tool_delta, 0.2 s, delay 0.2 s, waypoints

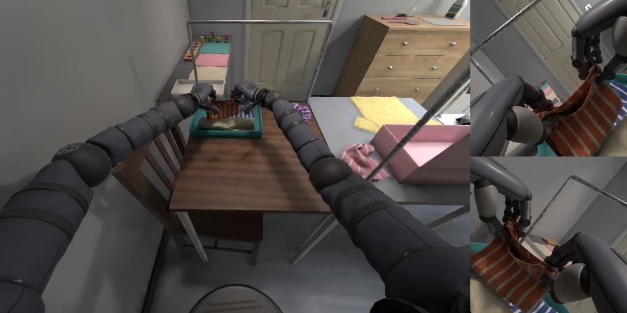R 3 422 703, -37 79 49, -47 -62 63, 0, tips 16 42 122, 21 57 125, 4 56 125, -12 53 122, -27 55 109. L -98 422 698, 18 79 59, -24 61 -75, 0, tips 16 -43 122, 21 -58 125, 3 -58 125, -13 -52 122, -27 -55 109. Base. Head -4 48. Camera 1347, 0 74 67, 100 0 0

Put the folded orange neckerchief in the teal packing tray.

R501500500500500500500t500506498i499495498m500499499r500501500l500501500 L500500500500500500501t500493497i500507497m500502499r500500500l500498500 B597501515
